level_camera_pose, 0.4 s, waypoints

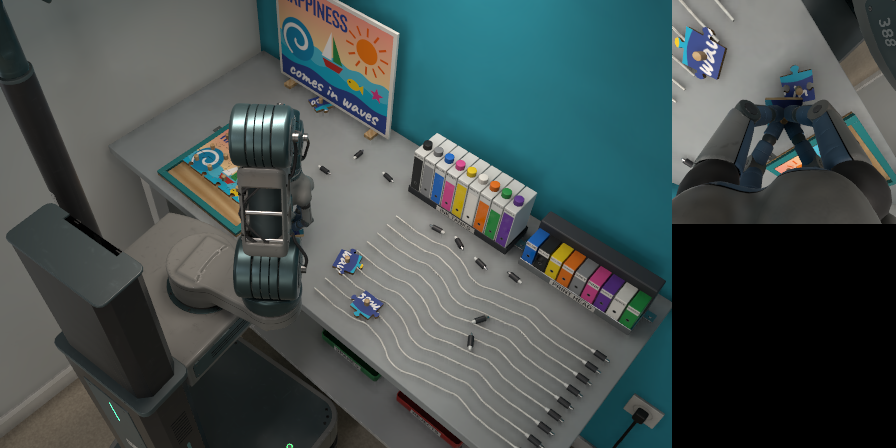R -93 1200 986, 1 100 0, -77 1 64, 6, tips 0 -12 157, 12 0 157, 0 13 157, -13 0 157. Base. Camera 1270, 0 77 63, 100 -1 0
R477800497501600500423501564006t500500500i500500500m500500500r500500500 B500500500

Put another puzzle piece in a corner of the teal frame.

R451800511500600500401500512000t500510495i486500492m500484492r515500492
